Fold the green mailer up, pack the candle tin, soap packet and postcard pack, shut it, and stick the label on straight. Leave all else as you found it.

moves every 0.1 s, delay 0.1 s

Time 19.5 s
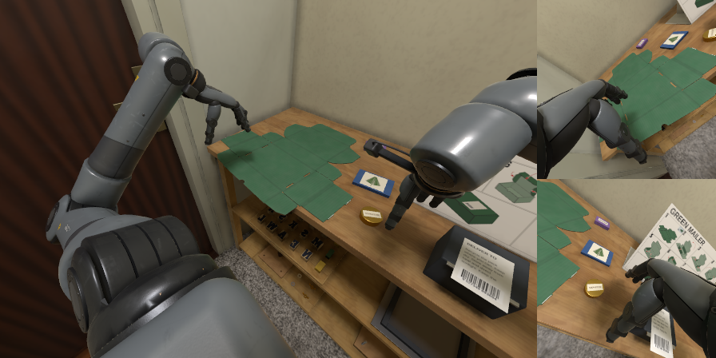C542 R571580315499600500576501565096t517487622i529606624m506607625r482607621e607533228 L473568373501600500424501435096t517513622i529394623m506393625r482393621e411581308 E550542

hold
B495500500
B482500500
B468500500
B463500501
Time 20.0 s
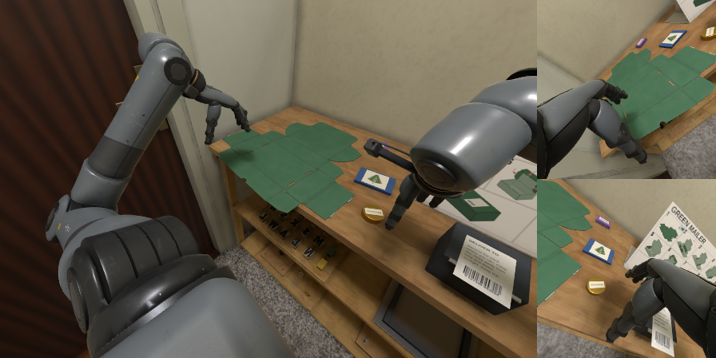C542 R571581315499600499576502565096t517487622i529606623m506607625r482607621e607533228 L473569373500600500424500435096t517513622i529394623m506393625r482393621e411581308 E550542

B469500501
B485500501
hold
hold
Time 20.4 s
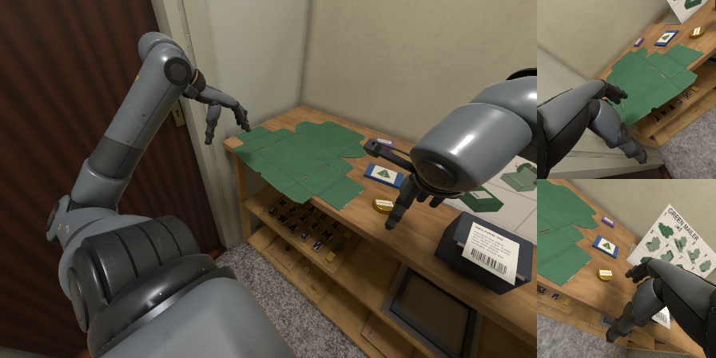C542 R571580316500600500576500565096t517487622i529606623m506607625r482607621e608534229 L474568374501600501424501435096t517513622i529394623m506393625r482393621e412581309 E550542

hold
hold
hold
hold
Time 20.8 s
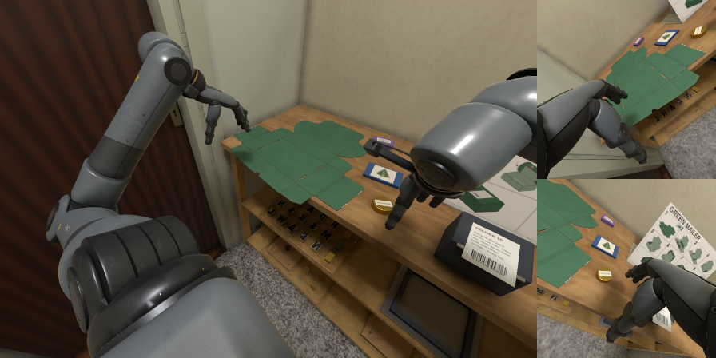C542 R571580315499600500576501565096t517487622i529606623m506607625r482607621e607534229 L473568373501600501424501435096t517513622i529394623m506393625r482393621e411581309 E550542

hold
R500499500 L500499500
R499494499e500495500 L499494499e500495500
R499489499e500489500 L500489499e500489500
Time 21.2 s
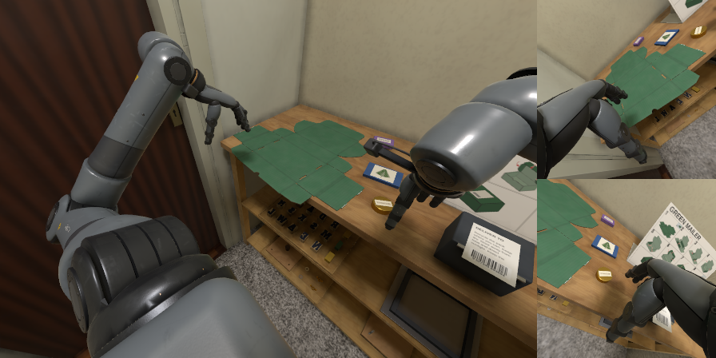C542 R571580315499600500576501565096t517487622i529606623m506607625r482607621e607534228 L473568373501600500424501435096t517513622i529394623m506393625r482393621e411581308 E550542

R500484500e500483500 L501484500e500483500
R501479500e500480500 L500479500e500480501
R500474500e500478500 L500474500e501477503
R500475500e500478500 L500475500e501477502
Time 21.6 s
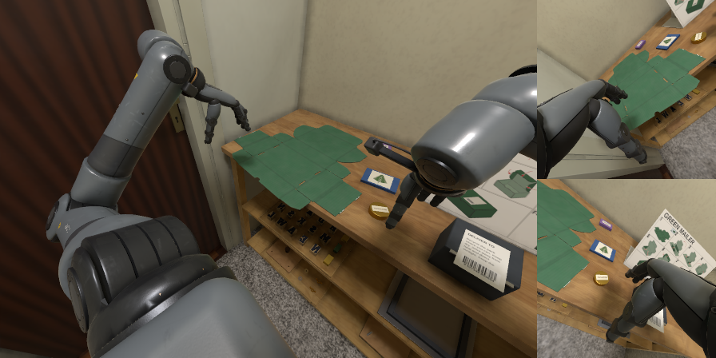C542 R571579315499600500576501565096t517487622i529606623m506607625r482607621e607534228 L473567373501600500424501435096t517513622i529394623m506393625r482393621e411582309 E550542

R500477500e500477500 L500477500e500477500
R500477500e500477500 L500477500e500477500
R500477500e500477500 L500478499e500478500
R500478500e500478500 L500478499e500478500
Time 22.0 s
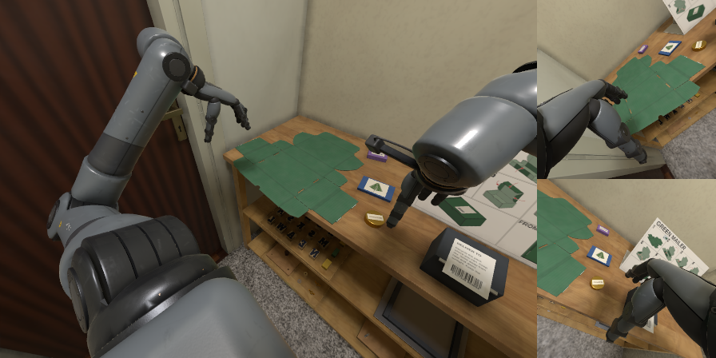C542 R571579315499600500576501565096t517487622i529606623m506607625r482607621e607534228 L473567373501600500424501435096t517513622i529394623m506393625r482393621e411581309 E550542

R500479499e500479500 L500479500e500479500
R500479499e500479500 L500478500e500478500
R500479500e500479500 L500479500e500479499
R500478500e500478500 L500478500e500478499
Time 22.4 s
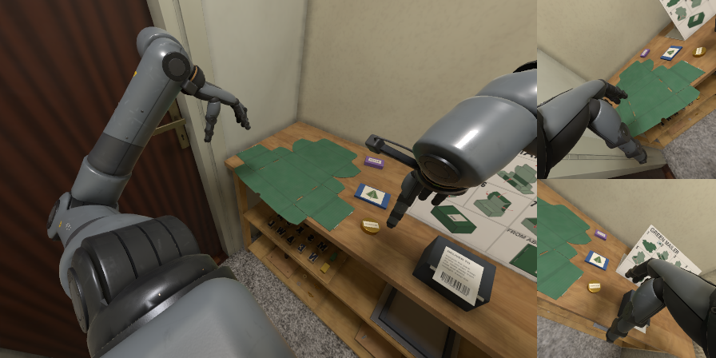C542 R571579315499600500576501565096t517487622i529606623m506607625r482607621e607534228 L473567373501600500424501435096t517513622i529394623m506393625r482393621e411581309 E550542

R500478500e500477500 L500478500e500478500
R500478500e500478500 L500478499e500478500
R500479500e500479500 L500479499e500479499
R500479500e500478500 L500479500e500478499
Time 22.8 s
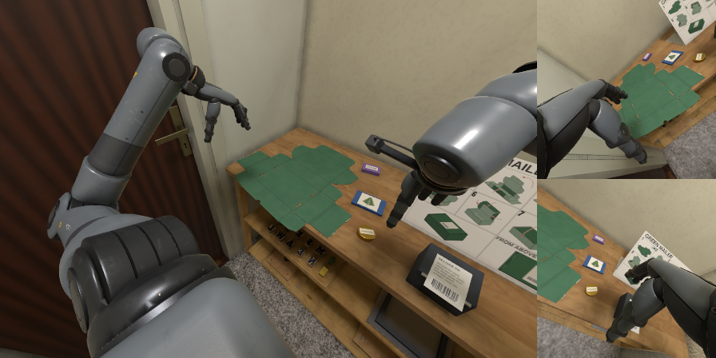C542 R571579315499600500576501565096t517487622i529606623m506607625r482607621e607534228 L473567373501600500424501435096t517513622i529394623m506393625r482393621e411581309 E550542

R500481500e500478500 L500481500e499479498
R500485500e500482500 L500485500e499482497
R500490499e501489500 L500490500e500489498
Re500495500
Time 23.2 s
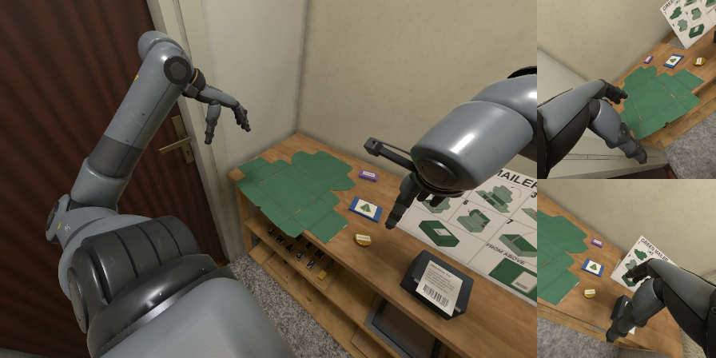C542 R571580315499600500576501565096t517487622i529606623m506607625r482607621e607534228 L473568373501600500424501435096t517513622i529394623m506393625r482393621e411581309 E550542

hold
hold
hold
hold
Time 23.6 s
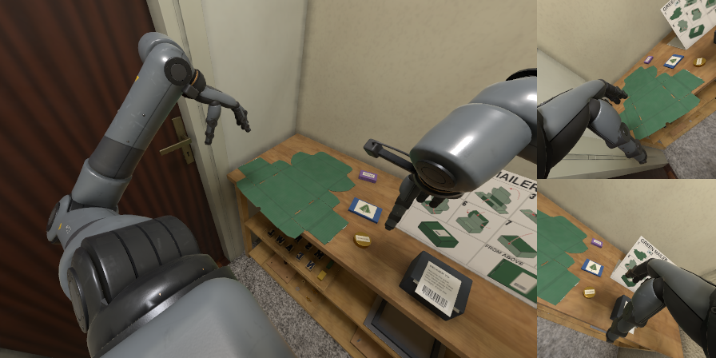C542 R571581315499600500576501565096t517487622i529606623m506607625r482607621e607533228 L473568373501600500424501435096t517513622i529394623m506393625r482393621e411581308 E550542

hold
L501502500
L505509502499501500500
L509518503499503500500e505509500
L514527503498505499500e509516500
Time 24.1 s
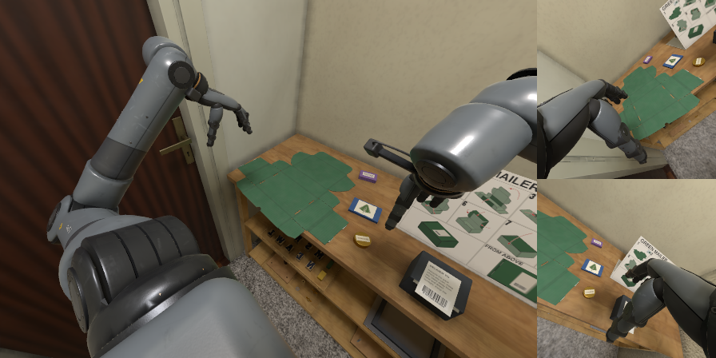C542 R571580315499600500576501565096t517487622i529606623m506607625r482607621e607533228 L475571374501600500424500436096t517513622i529394623m506393625r482393621e411581308 E550542

L521535503498507499500e511520500
L528542502498508499500e514523500
L535546498498510498500e518526500
L543549493498513498500e521527499
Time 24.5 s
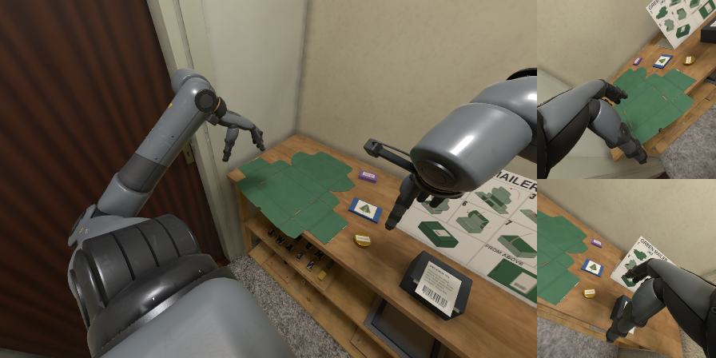C542 R571580315499600500576501565096t517487622i529606623m506607625r482607621e607533228 L485587375502600496417499444096t517513622i529394623m506393625r482393621e416590308 E550542

L551549487499514498500e524528499
L559548480500516497500e528529498
R500500500 L564545473500518496500e530529497
L566539467501519495500e531526497
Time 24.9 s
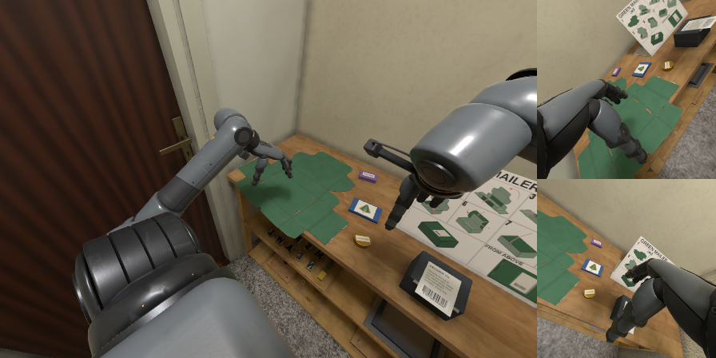C542 R571581315499600500576501565096t517487622i529606623m506607625r482607621e607533228 L508609368504600494407502465096t517513622i529394623m506393625r482393621e426602308 E550542

L566531462502519494500e530523496
L564524458503518494500e530521495
L559518457504517494500e528518495
L551512458504516494500e525515495
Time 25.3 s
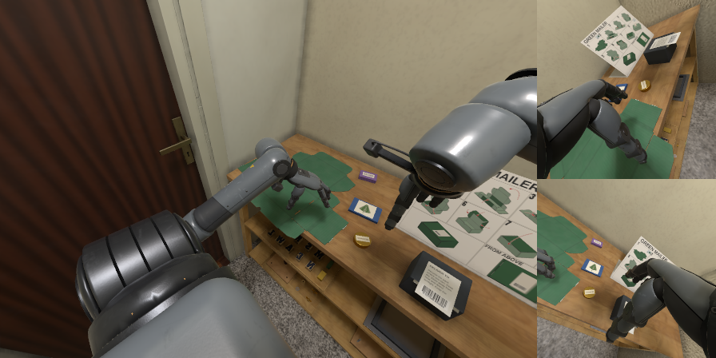C542 R571581315499600500576501565096t517487622i529606623m506607625r482607621e607533228 L536622352510599495401509491096t517513622i529394623m506393625r482393621e440612307 E550542

L542507463503514494500e521511495
L531504470503510495500e516508496
L520502480502507496500e510505497
L511500489
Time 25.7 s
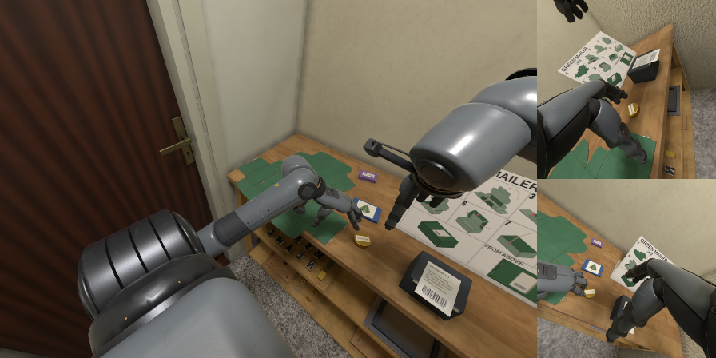C542 R571581315499600500576501565096t517487622i529606623m506607625r482607621e607533228 L553625338516599498402516511096t517513622i529394623m506393625r482393621e449616306 E550542

L504499496500501499500
L500500499
hold
hold
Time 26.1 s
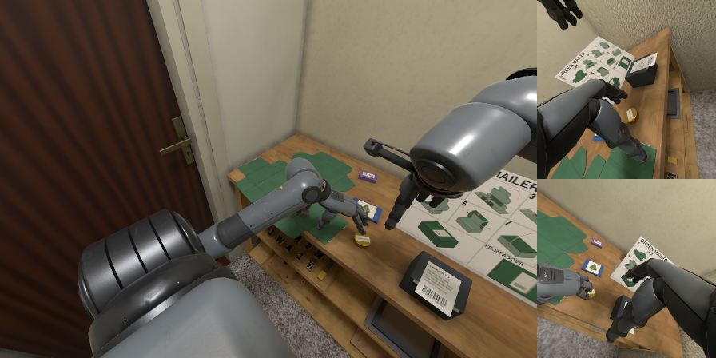C542 R571580315499600500576501565096t517487622i529606623m506607625r482607621e607533228 L555625336517598498402517513096t517513622i529394623m506393625r482393621e451617306 E550542

hold
R498502499500500502500
R494505499500500505500
R488509498501501509500
R482512497501502514500
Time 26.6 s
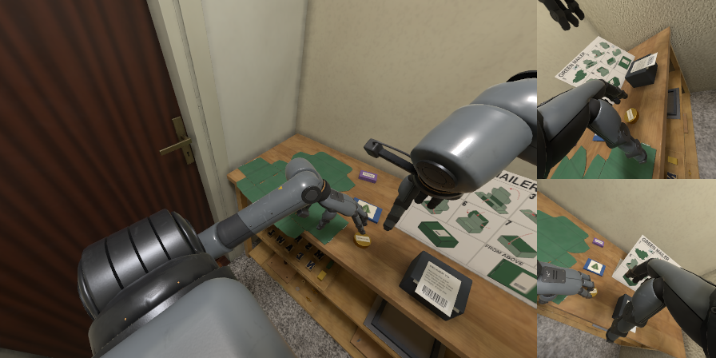C542 R570581315496600500576503565096t517487622i529606623m506607625r482607621e607534228 L555625336517598498402517513096t517513622i529394623m506393625r482393621e451617306 E550542

R477514496501503519500e505516496
R471515495501504523500e506519494
R466514493501505527500e506524493
R462511492500507532500e506531492
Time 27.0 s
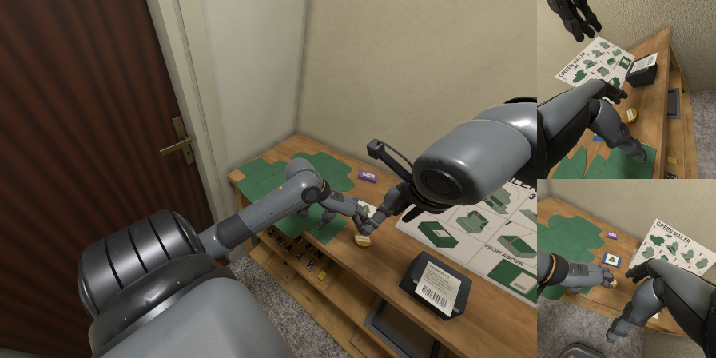C542 R559587313470595502575523562096t517487622i529606623m506607625r482607621e609541227 L555625336517598498402517513096t517513622i529394623m506393625r482393621e451617306 E550542

R459506491499510537500e505534490
R457500490497513541500e505537486
R460492491495516545500e503539484
R463483492493518548500e501542481
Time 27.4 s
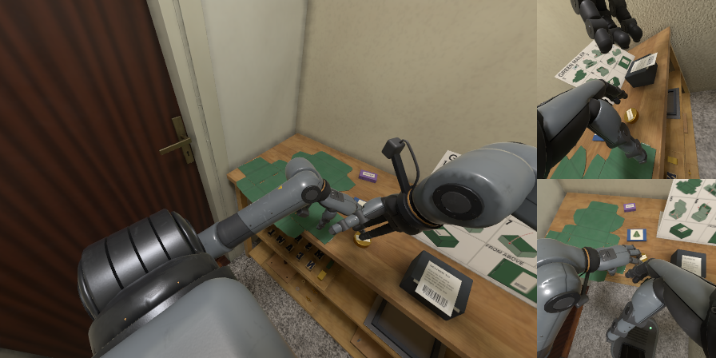C542 R540589310426567508561561550096t517487622i529606623m506607625r482607621e612555222 L555625336517598498402517513096t517513622i529394623m506393625r482393621e451617306 E550542

R471475493490520551500e499545477
R481465496487521555500e495546475
R494457500483523559500e492547472
R509447504481524564500e487547471
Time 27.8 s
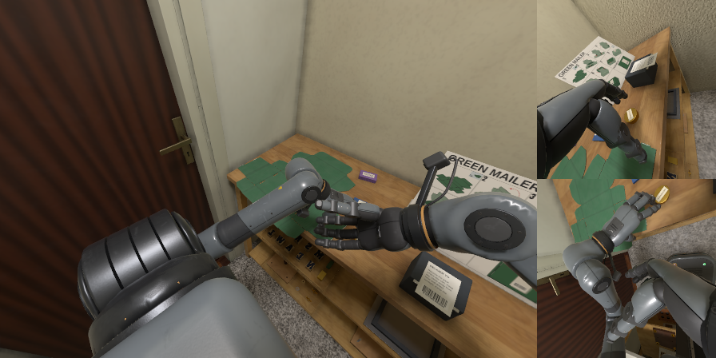C542 R526576308405503530511596526096t517487622i529606623m506607625r482607621e611574213 L555625336517598498402517513096t517513622i529394623m506393625r482393621e451617306 E550542

R528438507479524571500e483547471
R550438509477523575500e478546471
R572451508475521578500e474544471
R587472505475518579500e471541470
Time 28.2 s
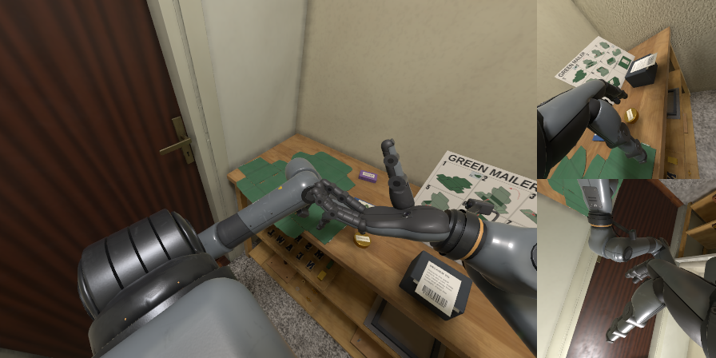C542 R539549313455442569426566507096t517487622i529606623m506607625r482607621e605592201 L555625336517598498402517513096t517513622i529394623m506393625r482393621e451617306 E550542

R594496501475515578500e468538471
R593516496476513577500e466534473
R583533491478511573500
R568547486479508570500
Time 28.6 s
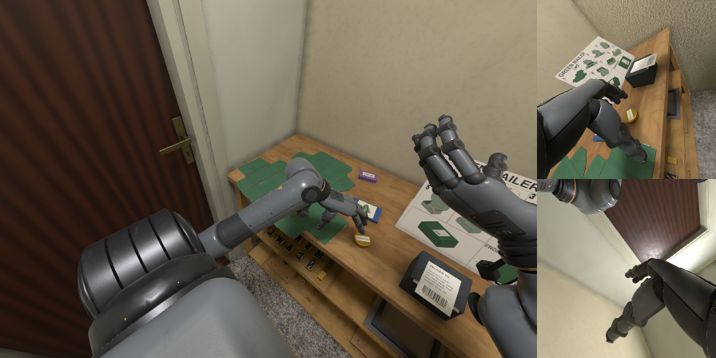C542 R580546315533472590409465522096t517487622i529606623m506607625r482607621e593607189 L555625336517598498402517513096t517513622i529394623m506393625r482393621e450617306 E550542

R552555482480506566500e467521481
R535559480481505560500e468518484
R519562478480504554500e469516486
R507560477480503545500e473512489
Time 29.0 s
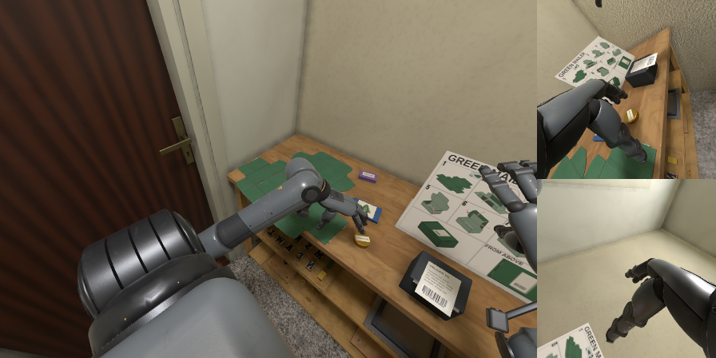C542 R603571308535540584477416550096t517487622i529606623m506607625r482607621e580616180 L555625336517598498402517513096t517513622i529394623m506393625r482393621e450617306 E550542

R500557478479503534500e477509491
R498553479478503523500e482507495
R499549479477502513500e487505498
R500545479477501506500e491504500
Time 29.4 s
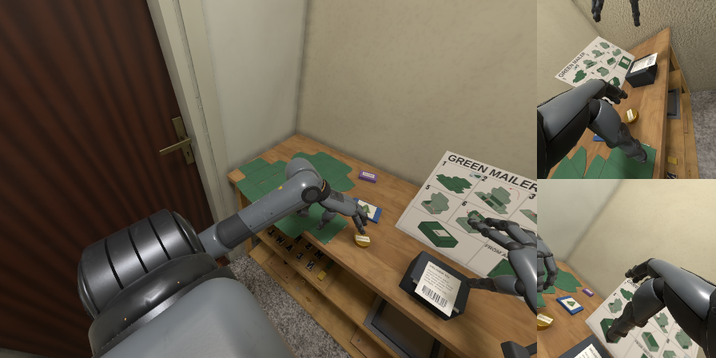C542 R603597297507576564521436574096t517487622i529606623m506607625r482607621e570620175 L555625336517598498402517513096t517513622i529394623m506393625r482393621e451617306 E550542

R501539479478501502500e493503501
R501534480480500500500e495502501
R501529481483500500500e496501501
R500524483485500500500e497501501
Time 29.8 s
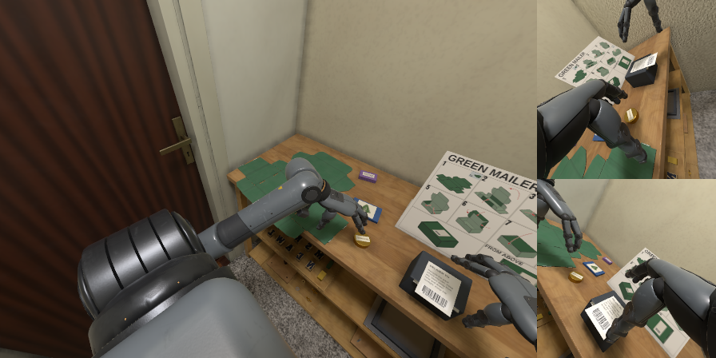C542 R603615287504593537524463590096t517487622i529606623m506607625r482607621e567621175 L555625336517598498402517513096t517513622i529394623m506393625r482393621e451617306 E550542

R500518486488499499500e498501502
R500513489491499500500e499501502
R500509492494500500500e499501501
R500504496497500500500e500500501
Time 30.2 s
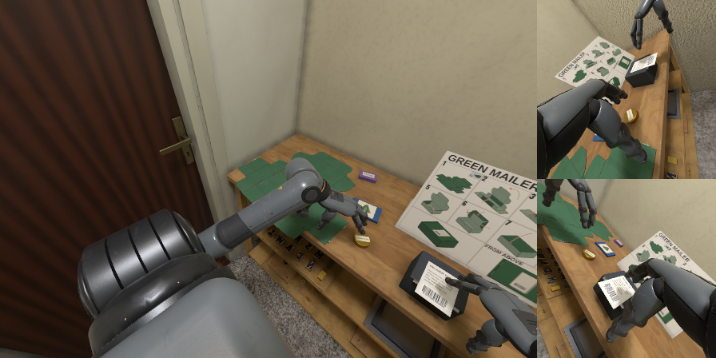C542 R604624280504598520523480595096t517487622i529606623m506607625r482607621e565622175 L555625336517598498402517513096t517513622i529394623m506393625r482393621e451617306 E550542

hold
hold
hold
B500500499
B500500494
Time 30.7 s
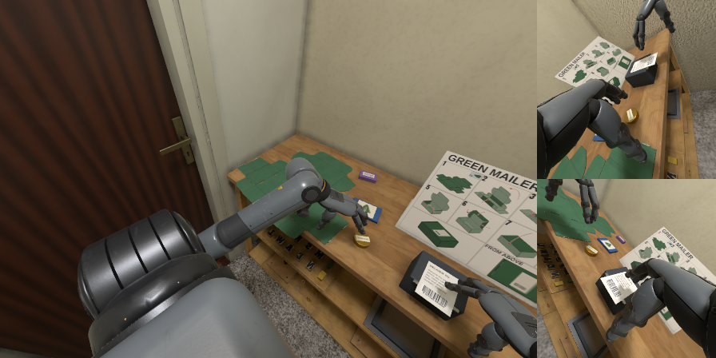C542 R604625279504598517523482596096t517487622i529606623m506607625r482607621e565622175 L555625336517598498402517513096t517513622i529394623m506393625r482393621e451617306 E550542

B499500485
B498500474
L501500499 B498500464
R500500498500500500500 B497500457
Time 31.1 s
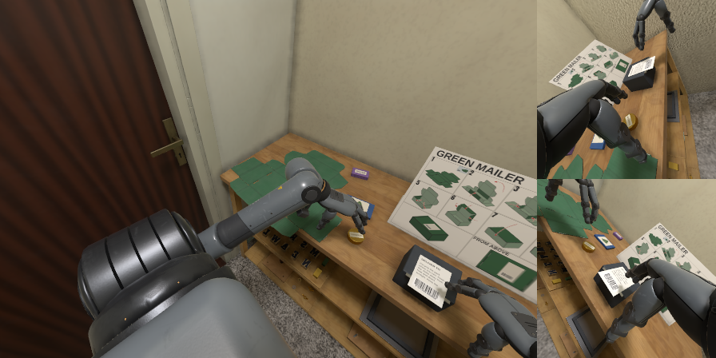C542 R604625279504598517523483596096t517487622i529606623m506607625r482607621e566622176 L555625336517598498402517513096t517513622i529394623m506393625r482393621e450617305 E550542

B497500450
B496500444
L500499499 B496500438
L501499499 B496500432
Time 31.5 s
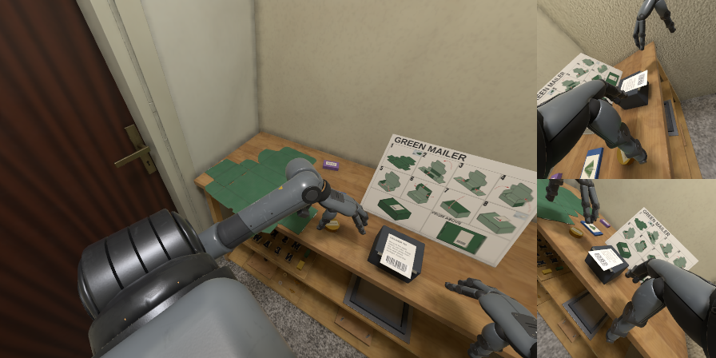C542 R604625279504598517523483596096t517487622i529606623m506607625r482607621e566622177 L555625336517598498402517513096t517513622i529394623m506393625r482393621e449617305 E550542

L501499499500501500500 B496500426
R501500499 B495500422
L500500500 B494500419
B495500417
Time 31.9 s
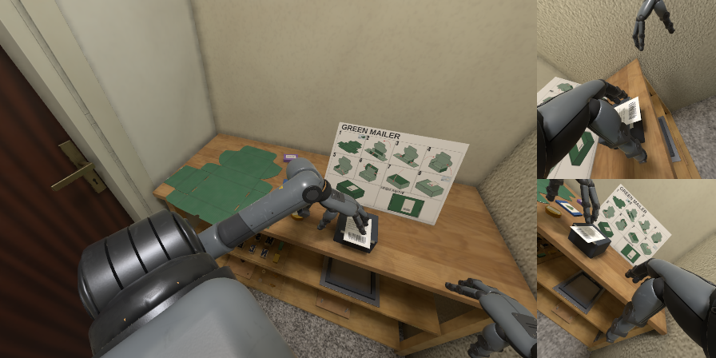C542 R604625278504598517523483596096t517487622i529606623m506607625r482607621e566622177 L555625336517598497402517513096t517513622i529394623m506393625r482393621e448617305 E550542

B495500417
B495500416
B494500418
B495500419
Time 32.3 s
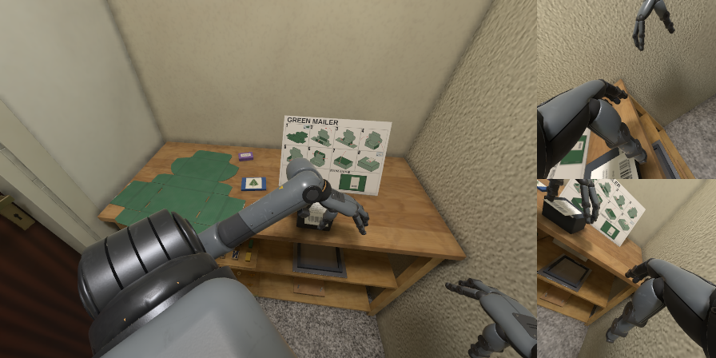C542 R604625278504598517523483596096t517487622i529606623m506607625r482607621e566622177 L555625336517598497402517513096t517513622i529394623m506393625r482393621e448617305 E550542

B495500422
B495500427
B495500432
B496500438
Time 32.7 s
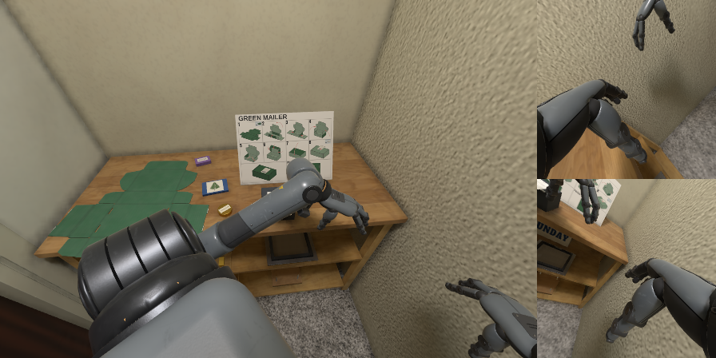C542 R604625279504598517523483596096t517487622i529606623m506607625r482607621e566622177 L555625336517599497402517513096t517513622i529394623m506393625r482393621e449617305 E550542

B497500445
B497500452
R500500501 L499500501 B497500460
R499500501 B498500469
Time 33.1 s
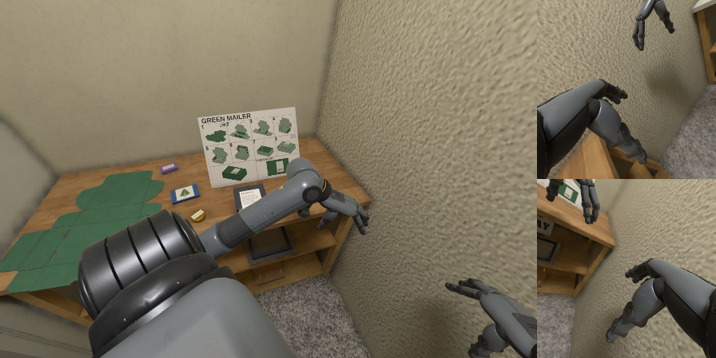C542 R604625279504598517523483596096t517487622i529606623m506607625r482607621e566622176 L555625336517598498402517513096t517513622i529394623m506393625r482393621e450617306 E550542

B498500478
B499500487
R500500501 L499500501500499500500 B498500495
B491500500
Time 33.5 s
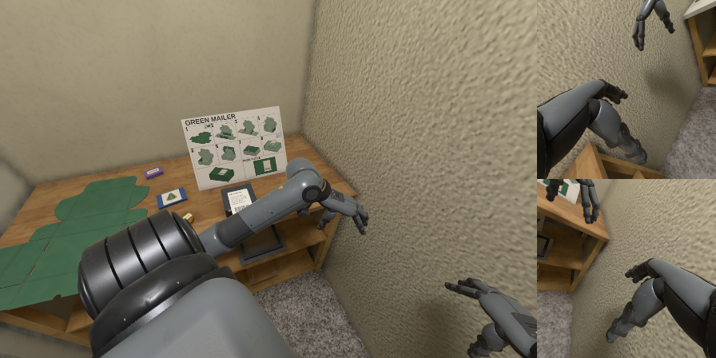C542 R604625279504598517523482596096t517487622i529606623m506607625r482607621e565622175 L555625336517598498402517513096t517513622i529394623m506393625r482393621e451617306 E550542

L499500500 B478500501
R497498499 B463500500
B451500499
B443500499
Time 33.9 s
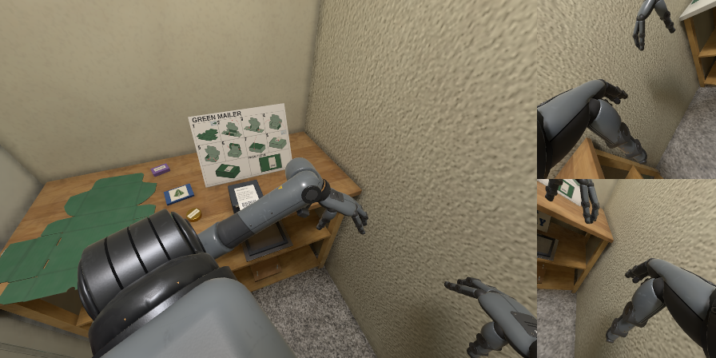C542 R603625279504599517523483596096t517487622i529606623m506607625r482607621e566622176 L554625336517599497402517512096t517513622i529394623m506393625r482393621e452617307 E550542

B441500499
B443500499
B449500499
B458500499
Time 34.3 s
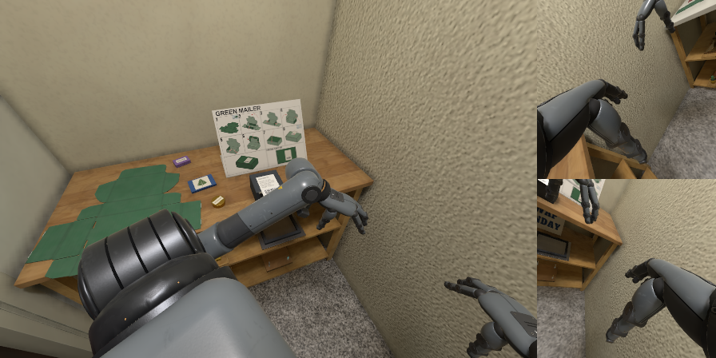C542 R604625279504598517523482596096t517487622i529606623m506607625r482607621e568622178 L555625336517598498402517513096t517513622i529394623m506393625r482393621e453617308 E550542

B472500499
B487500500
B498500503
B501500511
